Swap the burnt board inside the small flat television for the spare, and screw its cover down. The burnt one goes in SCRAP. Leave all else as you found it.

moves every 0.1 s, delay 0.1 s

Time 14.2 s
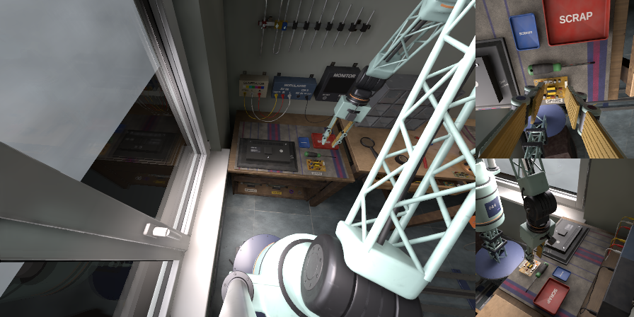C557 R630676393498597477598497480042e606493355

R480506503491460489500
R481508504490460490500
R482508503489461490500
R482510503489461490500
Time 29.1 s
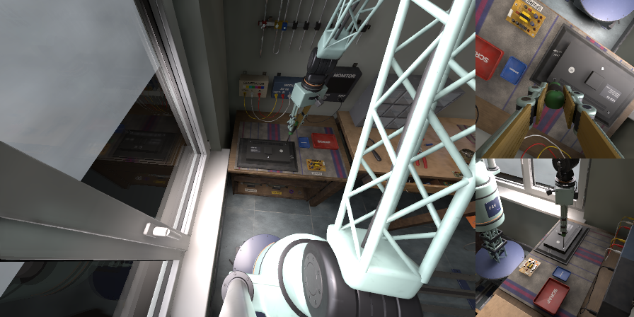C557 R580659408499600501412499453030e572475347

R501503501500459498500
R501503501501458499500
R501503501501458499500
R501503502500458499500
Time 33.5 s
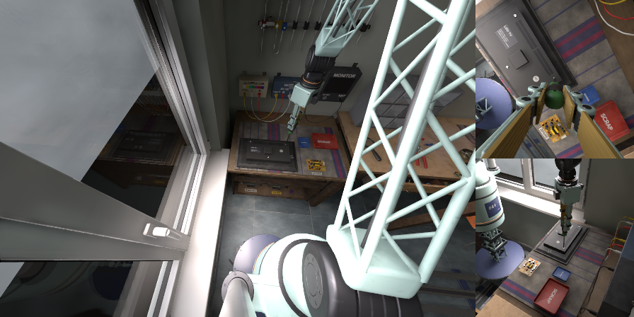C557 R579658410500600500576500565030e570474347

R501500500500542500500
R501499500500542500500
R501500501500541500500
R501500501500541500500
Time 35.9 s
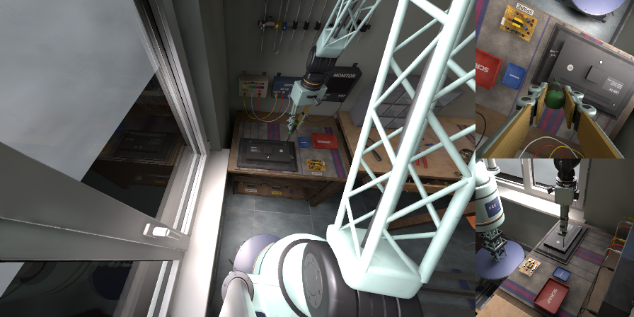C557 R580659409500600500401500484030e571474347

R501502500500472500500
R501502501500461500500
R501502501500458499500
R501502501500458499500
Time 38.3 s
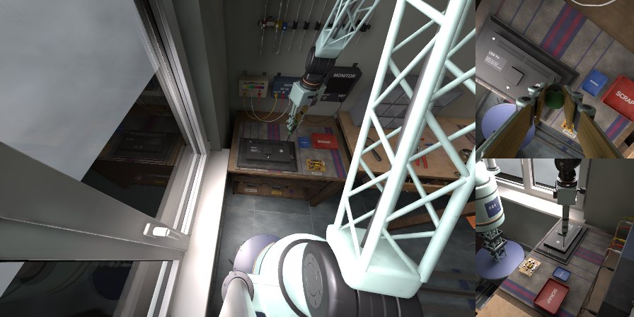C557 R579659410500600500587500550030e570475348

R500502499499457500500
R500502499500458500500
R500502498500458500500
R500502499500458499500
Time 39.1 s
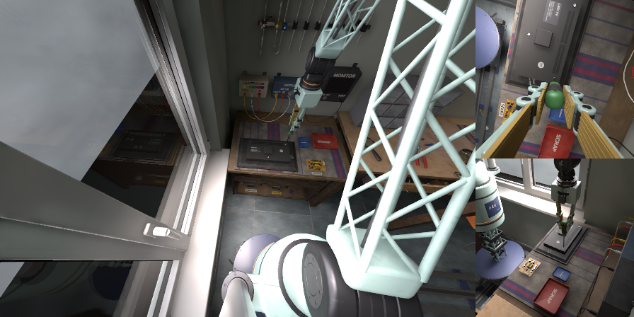C557 R579659409500600501482499598030e570474347

hold
hold
hold
R500499499500499500500
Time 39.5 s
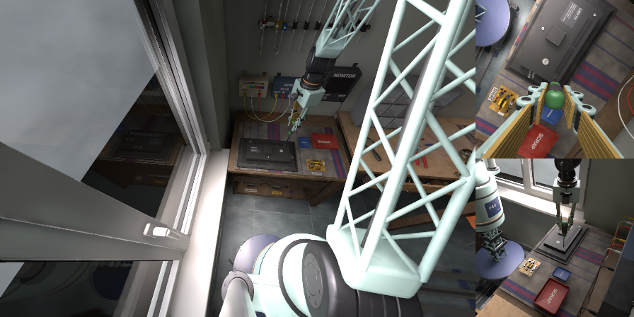C557 R579659409500600500468500595030e570475347

R500496500500502500500
R500495500500517500500
R500497501500533500500
R500500501499540500500
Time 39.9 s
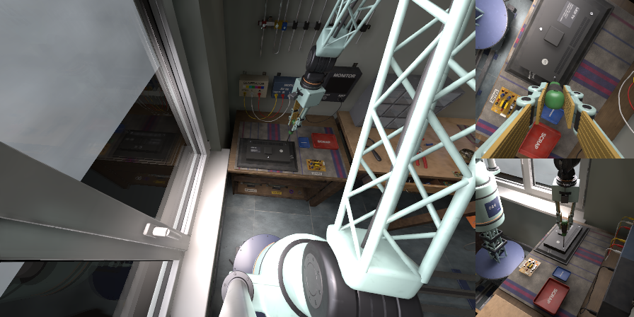C557 R579658409500600500485500599030e570474346

R500500501499541500500
R500500501500541500500
R500499501501541500500
R500499501501541500500
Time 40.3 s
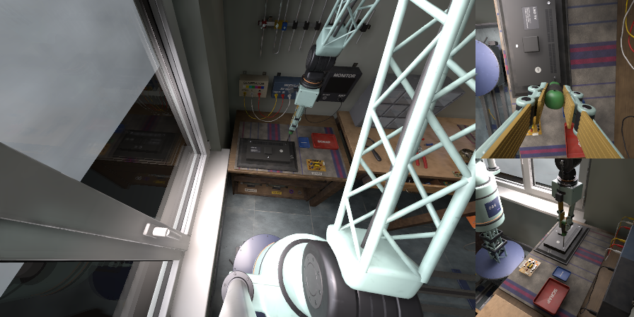C557 R579658409500600500538501592030e570474347

R500500500500541500500
R500500500499542500500
R500500500500542500500
R501500501500541500500
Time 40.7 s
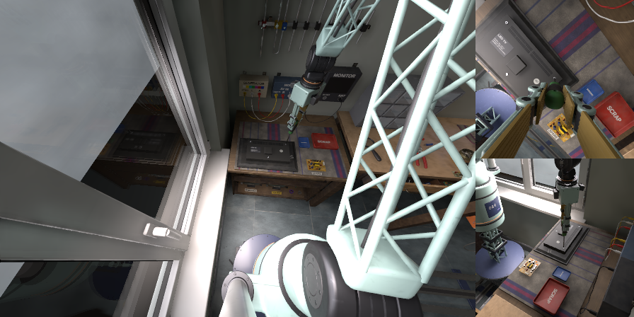C557 R579658410500600500589500546030e570474347

R501500501500541500500
R501500500500541500500
R501499500500541500500
R501499500500542500500
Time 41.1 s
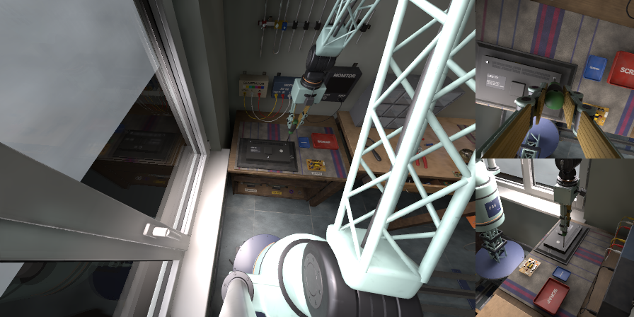C557 R579658410500600500599500486030e570474347

R501500500500542500500
R500500500500541500500
R500500500500541500500
R500500500500541500500
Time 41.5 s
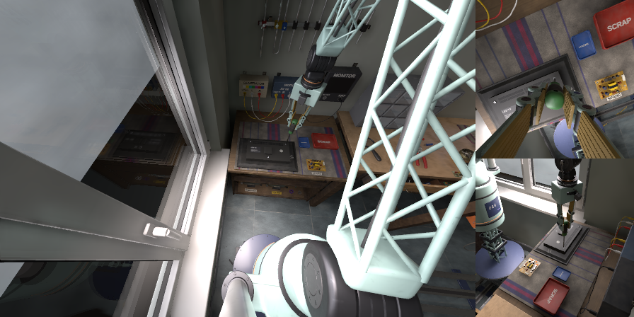C557 R580658410500600500572500430030e570474347

R501500499500541500500
R501499499500542500500
R501500499500542500500
R500500499500542500500
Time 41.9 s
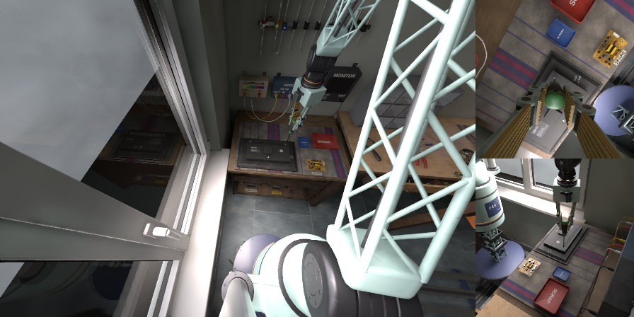C557 R580658410500600500517500402030e571474347

R500500499500541500500
R500499499500541500500
R500500500500541500500
R499500500500542500500
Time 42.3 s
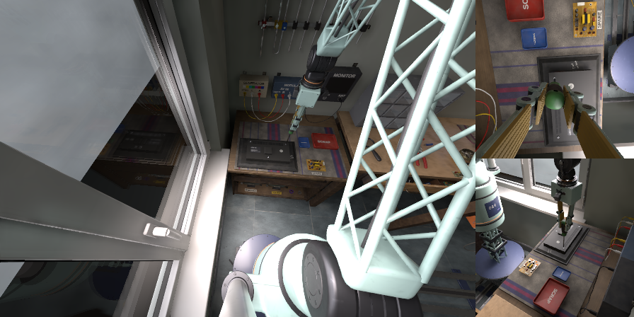C557 R580658409500600500457500410030e571474347

R499500499500542500500
R500499499500542500500
R500500499500541500500
R499502499500541500500
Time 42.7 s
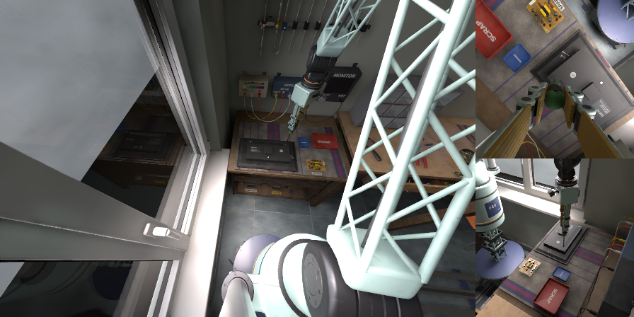C557 R580658409500600500412500453030e571474346

R499504500500530500500
R500505500500511500500
R500504500500490500500
R501502500500472500500
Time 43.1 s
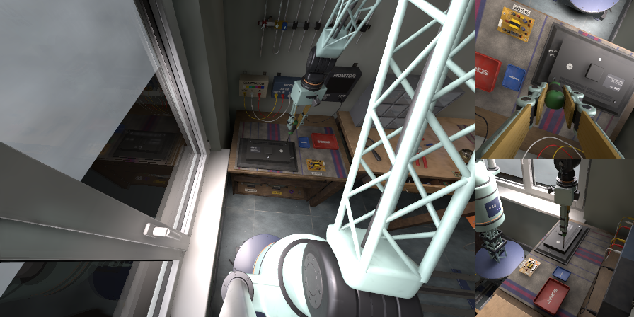C557 R580659409500600500402500483030e571475347

R501502500500461499500
R501502501500458500500
R501502501500458500500
R500502501500458500500
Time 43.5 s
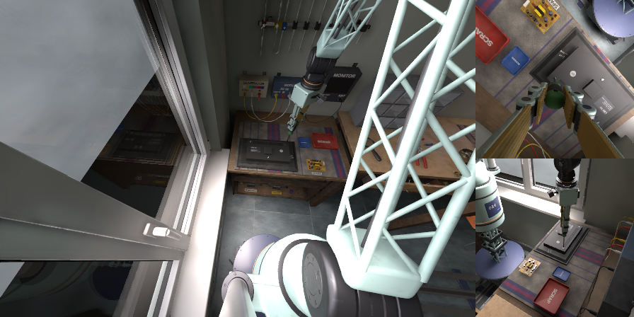C557 R580659409499600500425499434030e571475348

R500502500501458499500
R500502500501458499500
R500502501500458500500
R500502502500458500500
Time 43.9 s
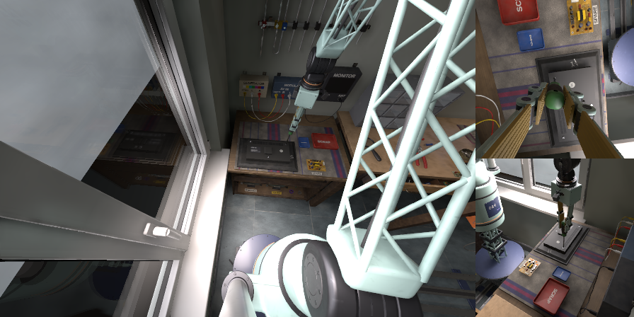C557 R580659409500600500478500402030e571475348

R500502501501458500500
R500502500501459500500
R500502501500458500500
R499502501500458500500
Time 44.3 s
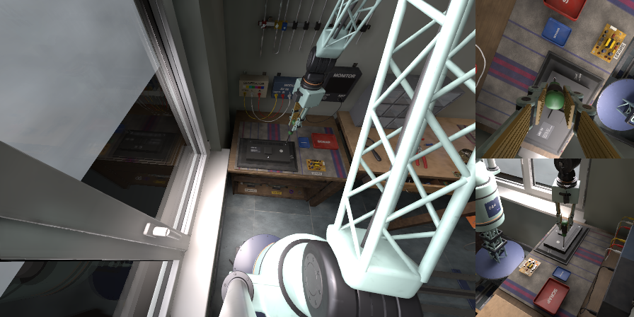C557 R580659410500600500538500408030e571475348

R499502500501458500500
R499502500500458500500
R499502500500458500500
R499502501500459500500
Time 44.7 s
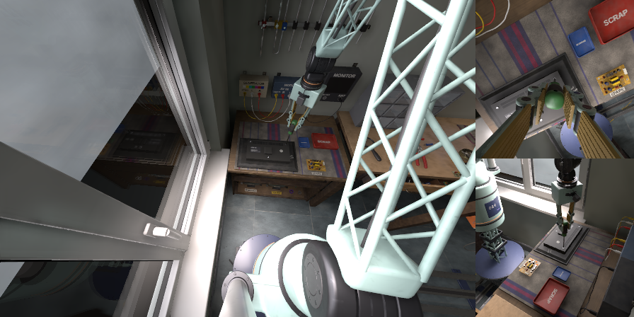C557 R580659410500600500585500447030e570475348

R499502500500458500500
R499502500500458500500
R500502500500458500500
R500502499500458500500
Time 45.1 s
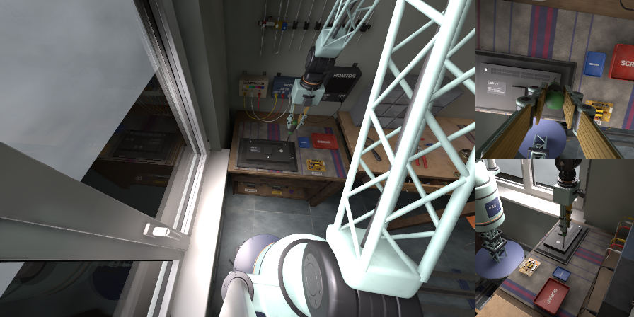C557 R579659410500600500600500498030e570475348

R500502499500458500500
R499502499500458500500
R499502499500458500500
R500502499500458500500
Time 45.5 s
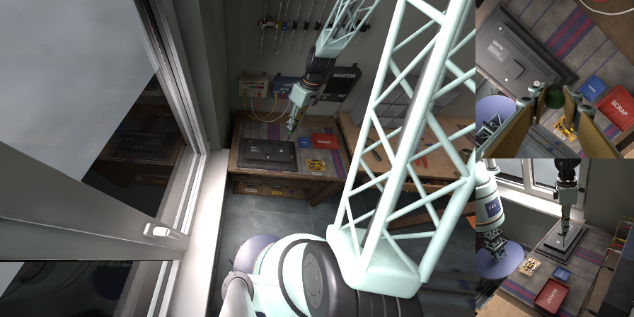C557 R579659410500600500578500563030e570475347

R500502499500458500500
R500502500499458500500
R500502500499458500500
R500502499500458500500
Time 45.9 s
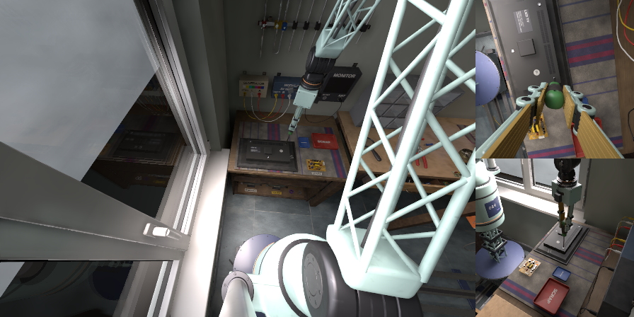C557 R579659410500600500527500596030e570475348

R500503498501458500500
R500503499500461500500
R500503500500475500500
hold
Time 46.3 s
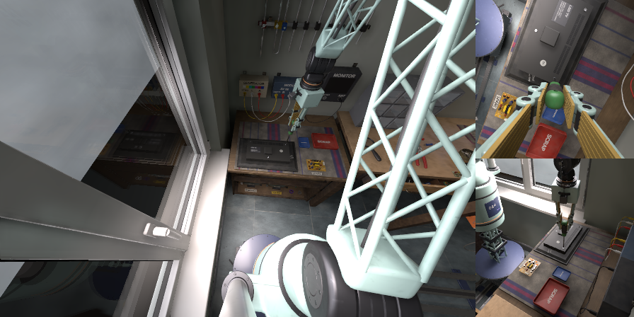C557 R579659409500600500471500596030e570475347

hold
hold
R500499500
R500496500500503500500
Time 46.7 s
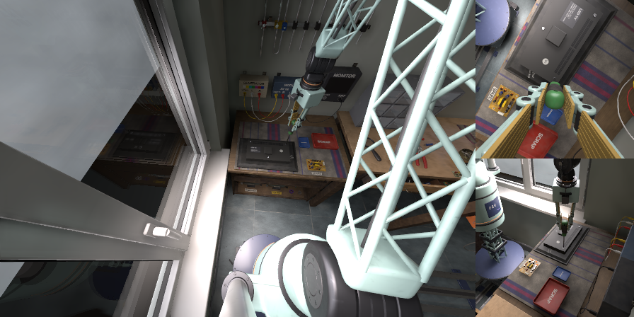C557 R579659409500600500468500595030e570474347

R500495500500517500500
R500497501500533500500
R500500501499540500500
R500500501499541500500
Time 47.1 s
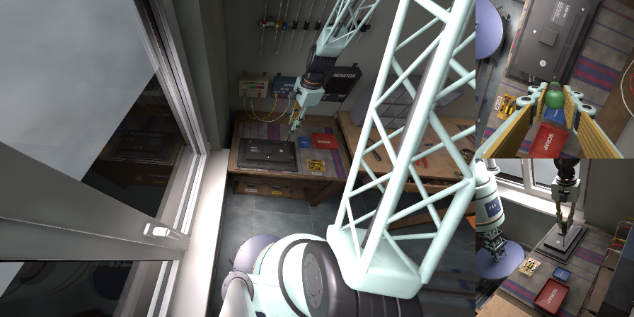C557 R579658409500600501493499600030e570474346

R500500501500541500500
R500499501500541500500
R500499501500541500500
R500500501500541500500
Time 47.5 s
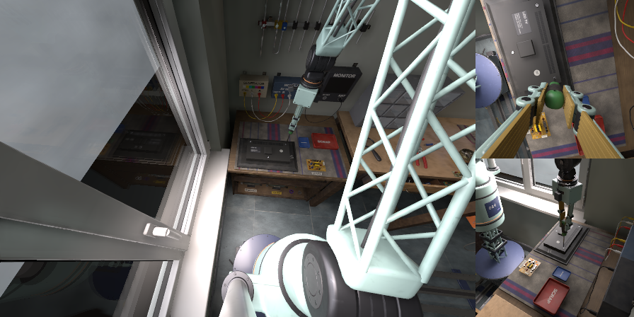C557 R579658410500600500558500581030e570474347

R501500500500542500500
R501500500500542500500
R501500500500541500500
R500500501500541500500
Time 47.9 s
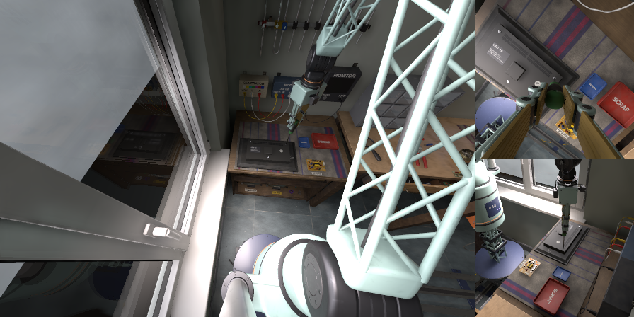C557 R579658410500600500595500532030e570474347

R500500501500542500500
R501499500500542500500
R501500500500541500500
R501500500500541500500
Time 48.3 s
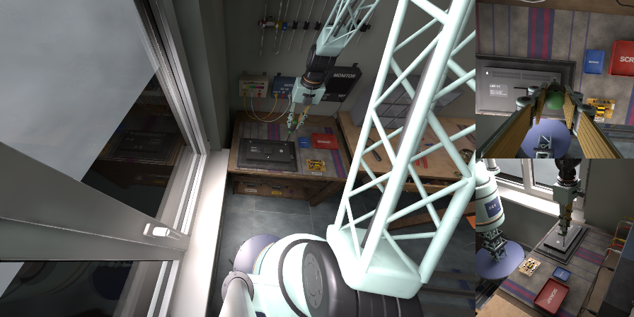C557 R580658410500600500595500470030e570474347

R501500500500541500500
R501499499500541500500
R500499499500542500500
R500500499500542500500
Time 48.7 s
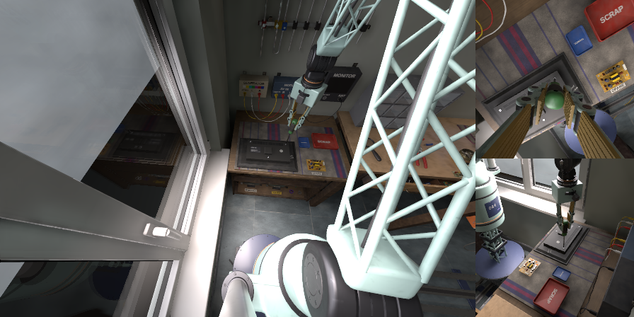C557 R580658410500600500560500420030e571474346

R500500500500541500500
R500500500500541500500
R500500499500541500500
R500500499500541500500
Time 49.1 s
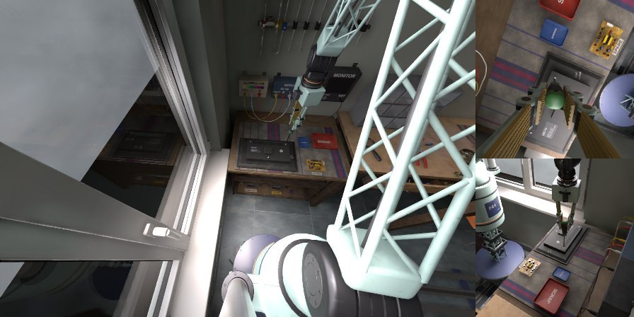C557 R580658410500600500502500400030e570474346

R500499499500542500500
R500499499500542500500
R500500499500541500500
R500500499500541500500
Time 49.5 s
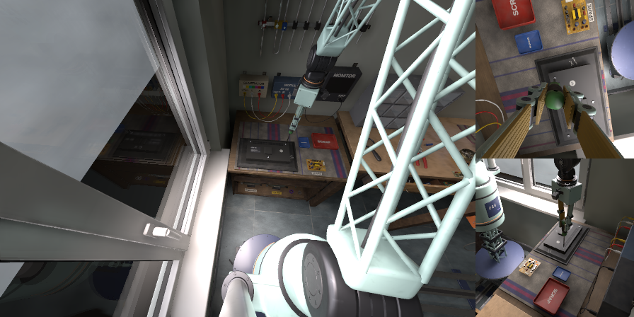C557 R580658409500600500449500414030e570474346

R500500499500542500500
R500501500500541500500
R499502500500541500500
R499503500500530500500
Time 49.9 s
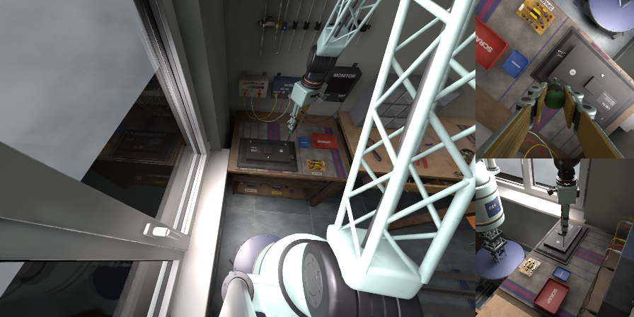C557 R580658409500600500406500467030e570474347

R500504499500511500500
R500504500500490500500
R501503501500472500500
R501503501500462500500
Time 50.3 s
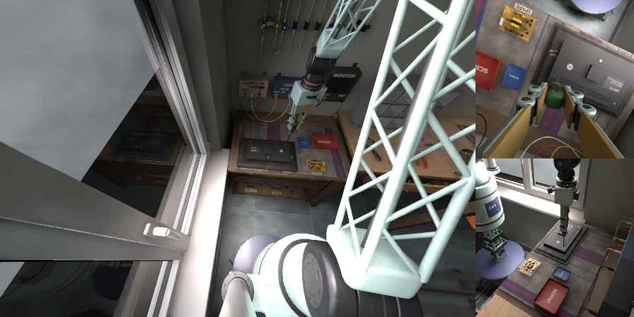C557 R580659409500600500404500473030e571475347

R501502500501458500500
R500502500501458500500
R500502501500458499500
R500502501500458499500
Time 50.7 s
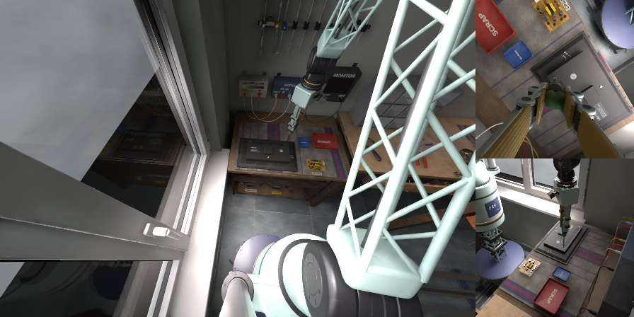C557 R580659409500600500436500423030e571475347

R500502501500458500500
R500502500501458500500
R500502501500458500500
R500502501500458500500
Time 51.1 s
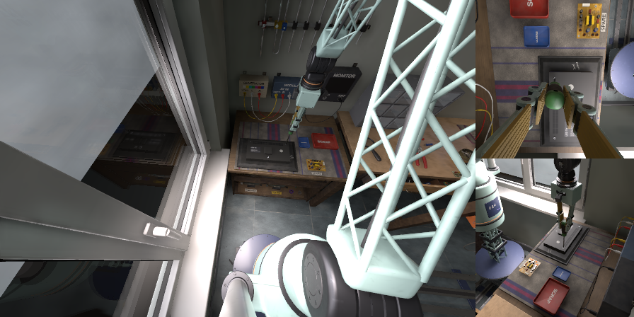C557 R580659409500600500493500400030e571475347

R500502501500458500500
R500503501500458500500
R499502500501458500500
R499502500501458500500
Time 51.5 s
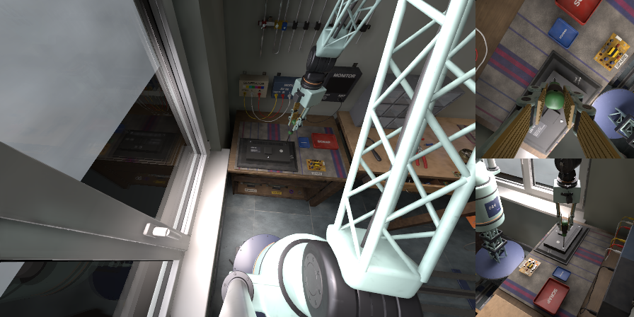C557 R580659410500600500552500415030e571475347

R499502500500458500500
R499502501500458500500
R499502500500458500500
R499502500500458500500
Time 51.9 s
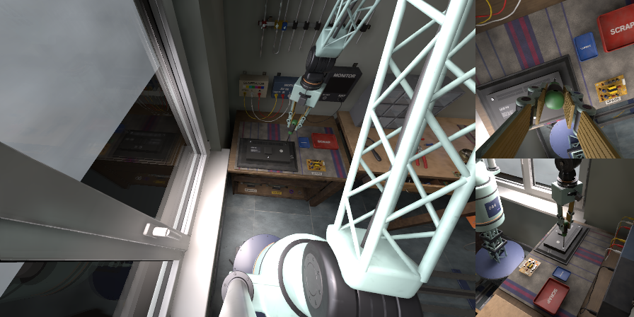C557 R580659410500600500592500461030e570475347

R499502500500458500500
R499503500500458500500
R500503499500458500500
R500503499500458500500
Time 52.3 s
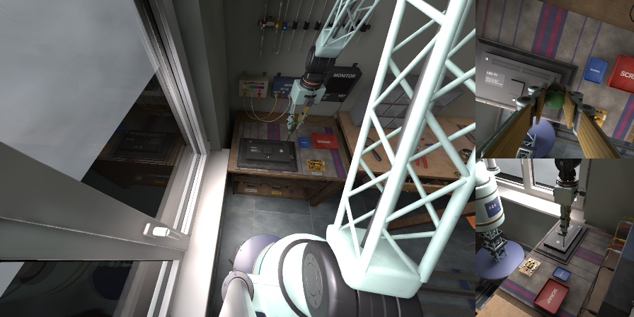C557 R579659410500600500598500521030e570475348

R500503499500458500500
R499503499500458500500
R499503500500458500500
R500503499500458500500
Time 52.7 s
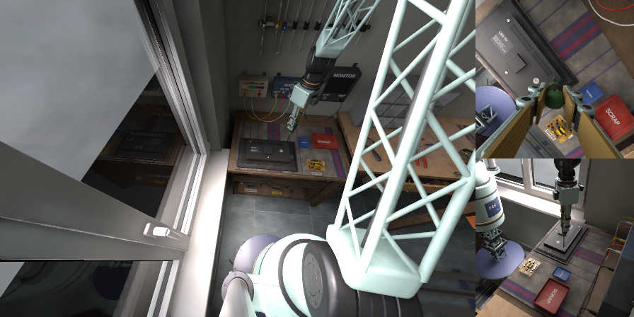C557 R579659410500600500567500574030e570475347

R500503499500458500500
R500503499500458500500
R500503499500458499500
R500503499500458499500
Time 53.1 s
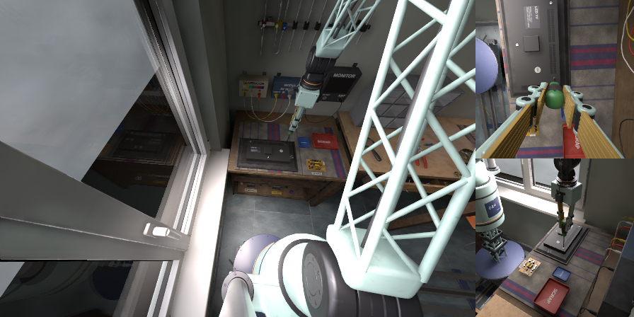C557 R579659409500600500512500599030e570474347

R500503499500461500500
R501503500499475500500
hold
R500503500500498500500
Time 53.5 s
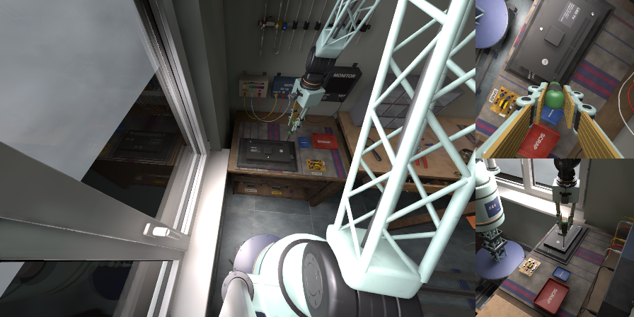C557 R579659409500600500468500595030e570475347

hold
hold
R500499500
R500496499500503500500
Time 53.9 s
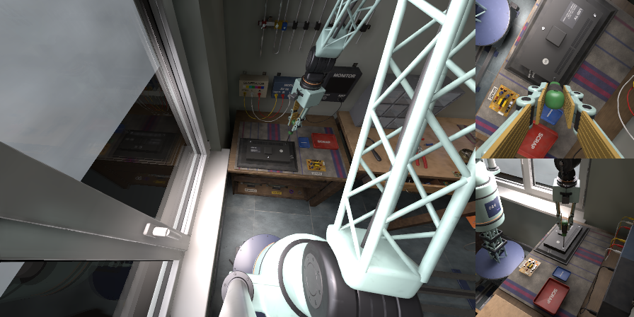C557 R579659409500600500468500595030e570474347

R500495500500517500500
R500497501500533500500
R500500501500540500500
R500500500500541500500
